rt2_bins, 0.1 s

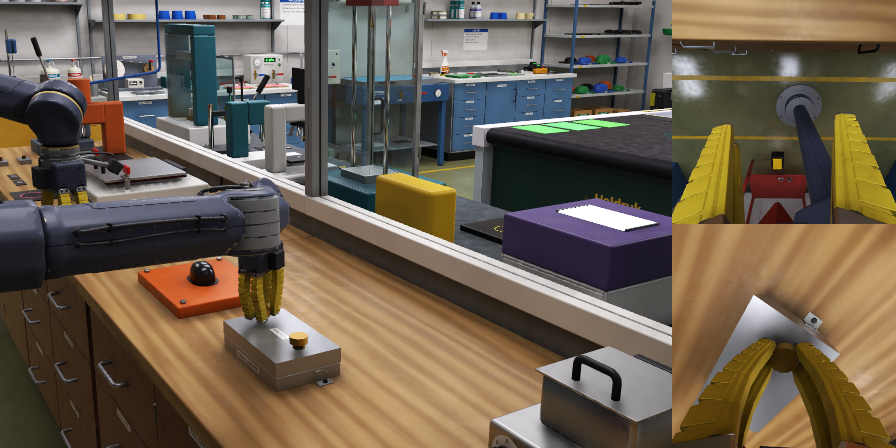R 733 -317 74, 1 0 -100, 99 -12 1, 22. L 438 -89 278, 0 0 -100, -48 -88 0, 110. Camera -611 -1056 682, 89 38 -26, 39 -92 1

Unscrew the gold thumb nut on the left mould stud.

0 128 128 128 128 128 172 255 128 128 128 128 128 128 0
